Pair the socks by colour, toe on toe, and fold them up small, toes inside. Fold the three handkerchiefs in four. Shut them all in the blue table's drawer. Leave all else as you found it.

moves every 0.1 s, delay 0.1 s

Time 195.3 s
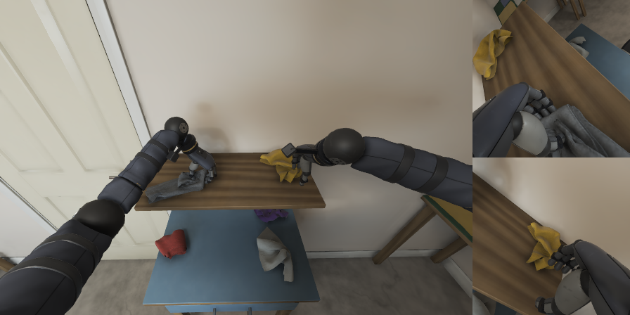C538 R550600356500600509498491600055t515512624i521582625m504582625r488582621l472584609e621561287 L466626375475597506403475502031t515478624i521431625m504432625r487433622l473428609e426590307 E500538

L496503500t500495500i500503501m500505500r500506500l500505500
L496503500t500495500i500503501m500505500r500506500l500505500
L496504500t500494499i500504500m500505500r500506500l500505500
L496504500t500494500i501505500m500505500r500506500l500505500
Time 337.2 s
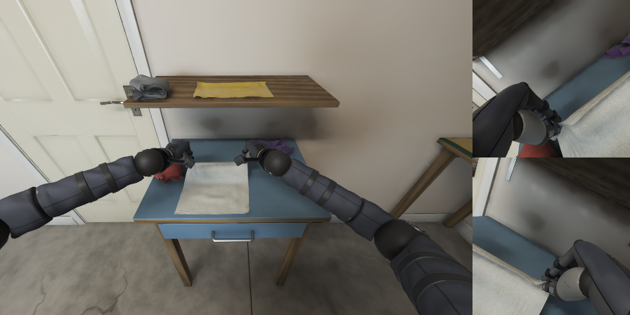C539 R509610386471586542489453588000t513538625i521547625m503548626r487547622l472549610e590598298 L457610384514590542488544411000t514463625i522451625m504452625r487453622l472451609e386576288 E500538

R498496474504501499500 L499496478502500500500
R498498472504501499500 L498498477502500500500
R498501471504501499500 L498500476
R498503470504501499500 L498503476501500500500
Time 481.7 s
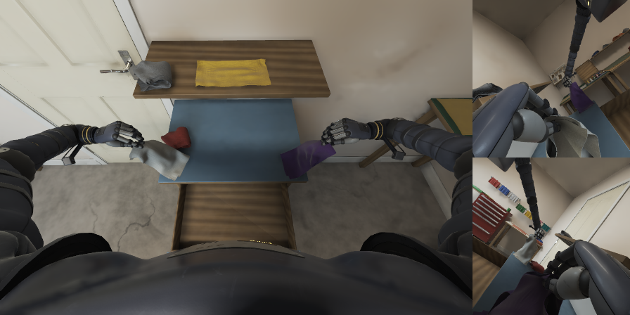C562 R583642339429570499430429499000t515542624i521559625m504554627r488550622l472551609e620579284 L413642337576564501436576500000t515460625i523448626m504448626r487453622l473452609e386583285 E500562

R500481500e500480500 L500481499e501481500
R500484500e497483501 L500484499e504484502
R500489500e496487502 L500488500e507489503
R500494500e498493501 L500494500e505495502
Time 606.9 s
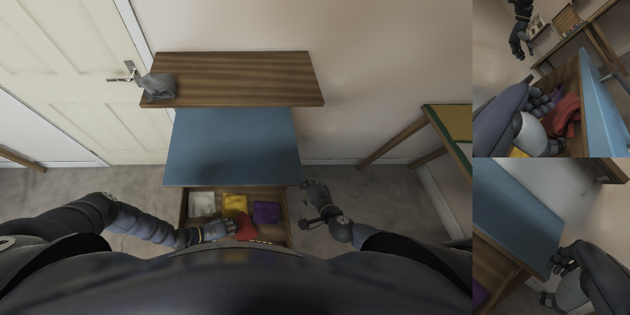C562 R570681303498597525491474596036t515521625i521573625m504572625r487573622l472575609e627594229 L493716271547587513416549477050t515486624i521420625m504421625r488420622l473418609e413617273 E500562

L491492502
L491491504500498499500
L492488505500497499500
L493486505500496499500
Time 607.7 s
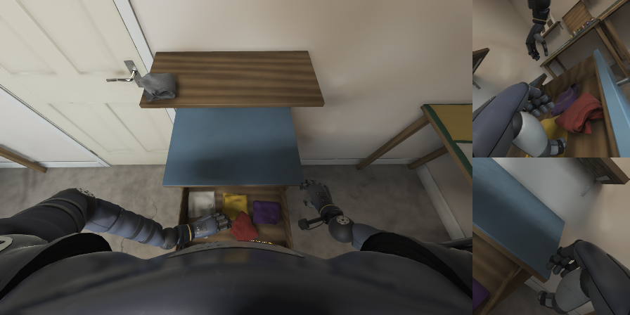C562 R570681303498597525491474596036t515521625i521573625m504572625r487573622l472575609e627594229 L486705275548586518420552470050t515486624i521420625m504421625r488420622l473418609e402610273 E500562

L493487505501497498500
L496492503
L499497501
hold
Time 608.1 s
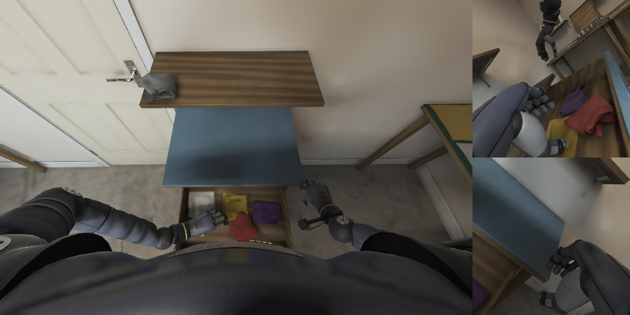C562 R570681303498597525491474596036t515521625i521573625m504572625r487573622l472575609e627594229 L484701277549585520422553468050t515486624i521420625m504421625r488420622l473418609e399608273 E500562

hold
L489488511499492501500t500504500i500496500m500495500r500495500l500496500
L478476521498484502500t500512500i500488500m500487500r500487500l500488498
L472471524498481502500t500517500i500483500m500483500r500483500l500485496
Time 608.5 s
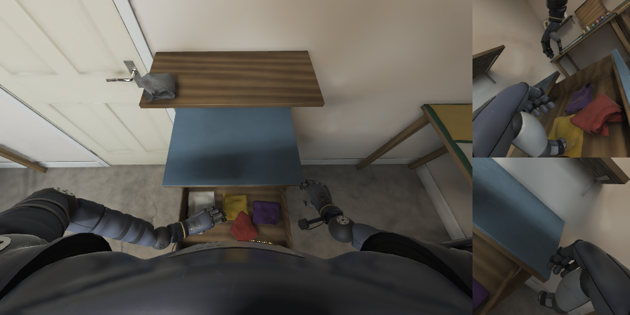C562 R570681303498597525491475596036t515521625i521573625m504572625r487573622l472575609e627594228 L479696282545586525425551458060t515490624i521415626m504416625r488415622l472412609e392604270 E500562

L473471524499481502500m500487500
L474471524499481502500
L475471524499481501500
L475472525499481501500
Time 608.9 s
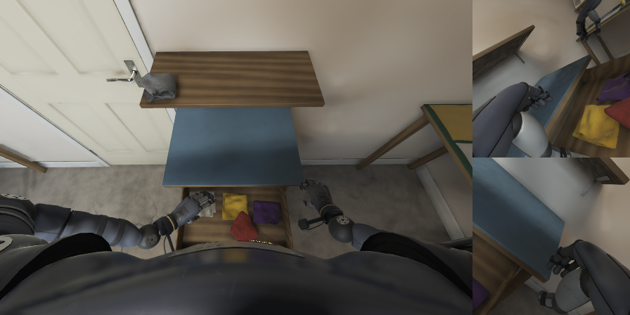C562 R570681303498597525491474596036t515521625i521573625m504572625r487573622l472575609e627594229 L467683293534587534439548437086t515504624i521403626m504403625r487403622l473403606e381595264 E500562

L475472525499481502500
L478471524500484501500e487481496
L482470524501487500500
L485471525501489500500
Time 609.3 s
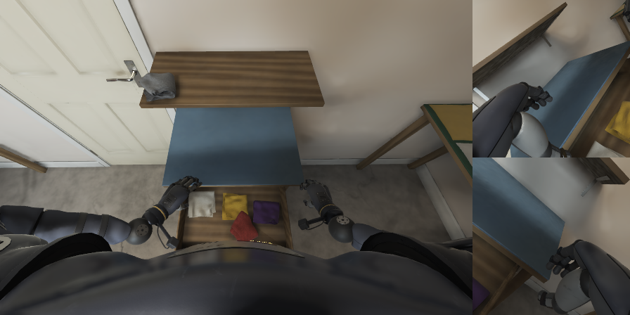C562 R570681303498597525491474596036t515521625i521573625m504572625r487573622l472575609e627594229 L457670304524588541456547424086t515504624i521403626m504403625r487403622l473403606e375586261 E500562

L485471525501489500500
L485470525501488500500
L485470524501488499500
L485470525502489499500
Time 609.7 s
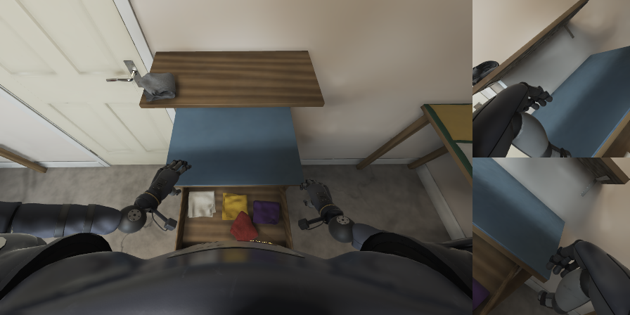C562 R570681303498597525491474596036t515521625i521573625m504572625r487573622l472575609e627594229 L450657315517588545470548418086t515504624i521403626m504403625r487403622l473403606e371579259 E500562

L485471525501489500500
L485471525501488500500
L486469524501489500500e496486503
L488463520502490500500e496484502
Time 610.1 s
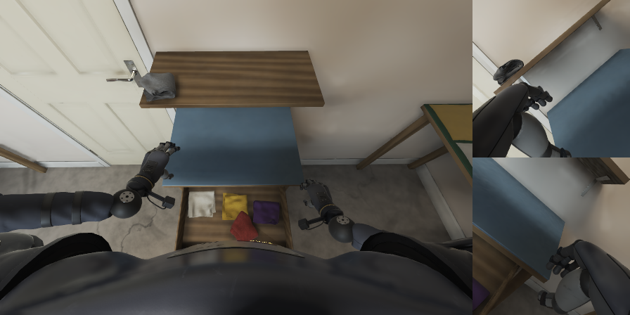C562 R570681303498597525491474596036t515521625i521573625m504572625r487573622l472575609e627594229 L443644326509587549484549415086t515504624i521403626m504403625r488403622l473403606e369573259 E500562

L491458517502491500500
L493455515503492500500
L493454514503493500500
L493455515502493500500
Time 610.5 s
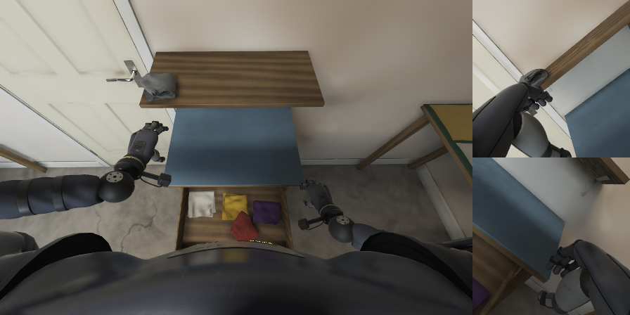C562 R570681303498597525491474596036t515521625i521573625m504572625r487573622l472575609e627594229 L439623334502585553496553415086t515504624i521403626m504403625r487403622l473403606e367567258 E500562

L493456517502493500500
L495463524498495500500
L497471531494498500500
L498474536493500500500e503487518
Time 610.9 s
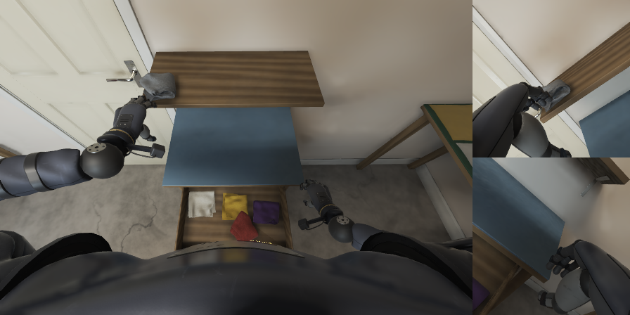C562 R570681304498597525491474596036t515521625i521573625m504572625r487573622l472575609e627594229 L437609343499587550501550413086t515504624i521403626m504403625r488403622l473403606e367562261 E500562

L498475536492500500500
L498484537491500500500
L499495538490500500500
L499500539490500499500
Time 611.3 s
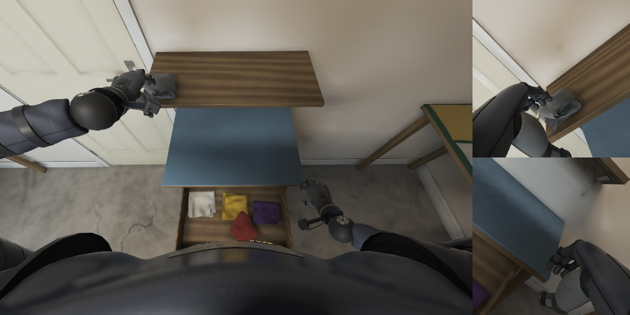C562 R570681303498597525491474596036t515521625i521573625m504572625r487573622l472575609e627594229 L436602359499593538501538407086t515504624i521403626m504403625r488403622l473403606e370558271 E500562

L499500536491500499500
L500500522494500500500
L500499507
hold
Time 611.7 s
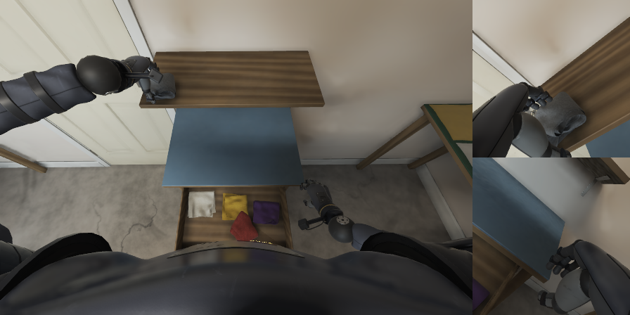C562 R570681303498597525491475596036t515521625i521573625m504572625r487573622l472575609e627594228 L436602368500596528501528404086t515504624i521403626m504403625r487403622l473403606e374558278 E500562

hold
hold
hold
L501502501
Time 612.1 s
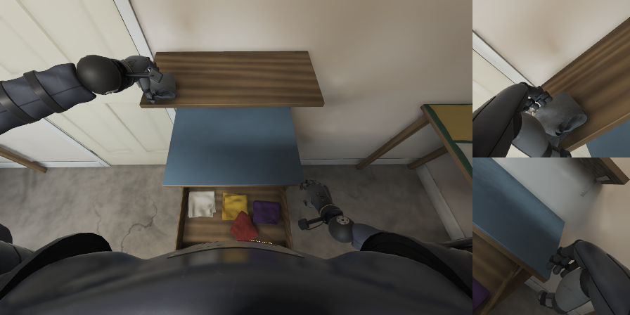C562 R570681303498597525491474596036t515521625i521573625m504572625r487573622l472575609e627594229 L436602368500596529501529404086t515504624i521403626m504403625r487403622l473403606e374558279 E500562

hold
hold
hold
L500503503500499500500
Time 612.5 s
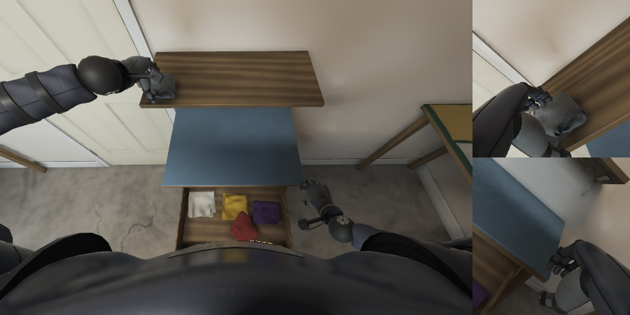C562 R570681303498597525491474596036t515521625i521573625m504572625r487573622l472575609e627594229 L436603368500596529501529404086t515504624i521403626m504403625r487403622l473403606e374558279 E500562

L500507506499497500500
L500510508498497500500
L500509508498497500500
L500508507499497500500
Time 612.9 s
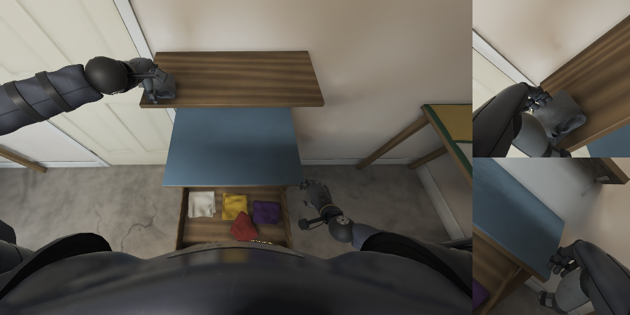C562 R570681303498597525491475596036t515521625i521573625m504572625r487573622l472575609e627594228 L436606371499596527505527404086t515504624i521403626m504403625r487403622l473403606e376560282 E500562

L499508506499497500500
L500509504
L500509502499499500500
L500508501e501499502
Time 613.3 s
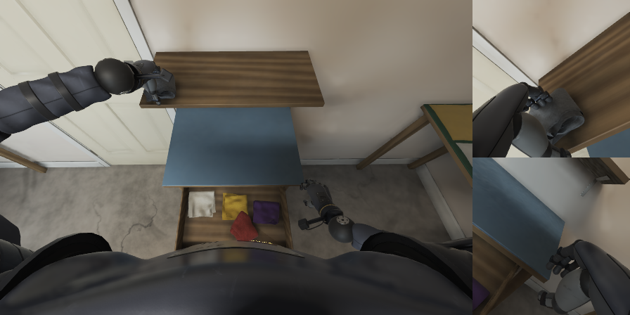C562 R570681303498597525491474596036t515521625i521573625m504572625r487573622l472575609e627594229 L436610373498597525508525404086t515504624i521403626m504403625r488403622l473403606e378561284 E500562

L500507500499500500500
L500507500
L500508500
L500505500
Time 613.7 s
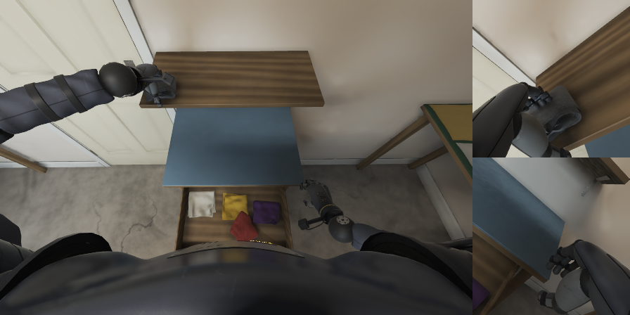C562 R570681303498597525491474596036t515521625i521573625m504572625r487573622l472575609e627594229 L436614373498597524508524403086t515504624i521402626m504403625r488403622l473403606e378561284 E500562

hold
hold
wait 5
L500502500
L500504500
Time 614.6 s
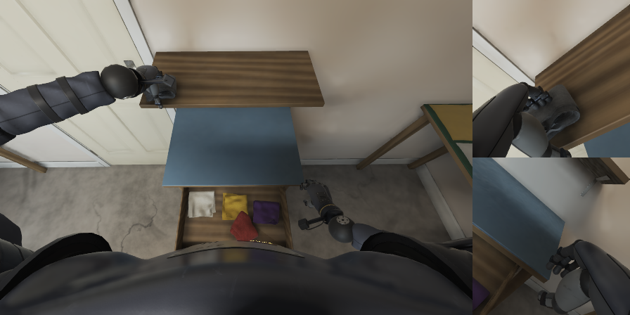C562 R570681303498597525491474596036t515521625i521573625m504572625r487573622l472575609e627594229 L436614373498597525508525403086t515504624i521402626m504403625r488403622l473403606e378562284 E500562

L500506500
L500507500
L500507499
L500506499499500500500
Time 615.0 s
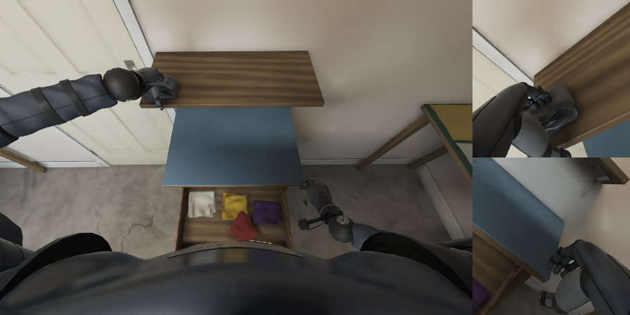C562 R570681303498597525491474596036t515521625i521573625m504572625r487573622l472575609e627594229 L436616373498597525508525403087t515504624i521402625m504402625r488402622l473403606e378563285 E500562

L500504500i501501500
hold
Lm500501500
hold
Li501502500
L500503499500500500500
L500504496504500500500i500502500
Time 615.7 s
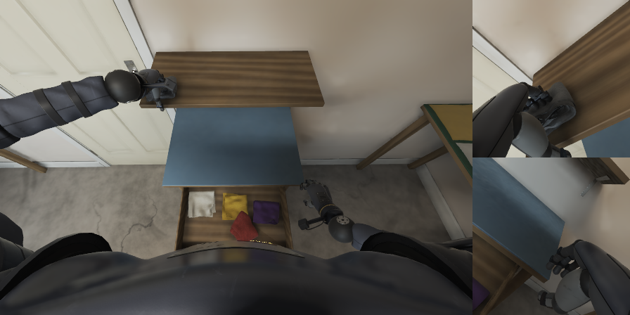C562 R570681303498597525491474596036t515521625i521573625m504572625r487573622l472575609e627594229 L436617373498597525508525403086t515504624i521403625m504402625r488402622l473403606e378563285 E500562

L501505492507500500500m500501500
L501506489509500501500
L501507489510500501500i500502501
L502507489510500501500
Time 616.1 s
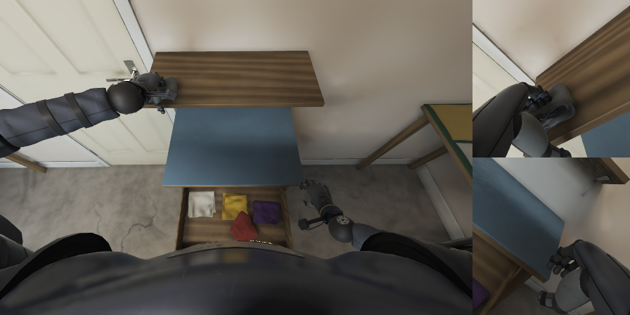C562 R570681303498597525491474596036t515521625i521573625m504572625r487573622l472575609e627594229 L436618370497593536507536407086t515504624i521402625m504402625r488402622l473403606e377567280 E500562

L502507490510500500500
L502507491510500500500
L502507491510500501500
L501506490509500501500i500503501
